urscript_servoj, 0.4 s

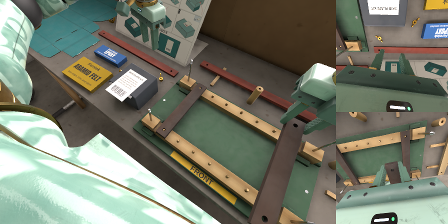R joints 92 29 -70 114 140 -136 -46, 432 -95 991, 0 0 -100, 1 -100 0, 33. L joints 89 61 -71 99 129 -125 65, 503 360 957, -1 1 -100, 26 97 0, 42. Torso joints 267. Base. Head 35 59. Camera 152 41 1286, 42 30 -86, 57 -82 0
servoj([1.6130, 0.5038, -1.2299, 1.9877, 2.4499, -2.3721, -0.8005]) # right
rq_move(178) # right
servoj([1.5580, 1.0712, -1.2441, 1.7258, 2.2596, -2.1730, 1.1291]) # left
rq_move(157) # left
set_torso([0.267])
set_base([0.000, 0.000, 0.0000])
set_head([0.6122, 1.0283])

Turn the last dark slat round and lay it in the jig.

servoj([1.6117, 0.5083, -1.2279, 1.9902, 2.4518, -2.3716, -0.8026]) # right
rq_move(200) # right
servoj([1.5604, 1.0701, -1.2457, 1.7296, 2.2606, -2.1745, 1.1350]) # left
set_base([0.019, 0.054, -0.0394])
set_head([0.6098, 1.0285])
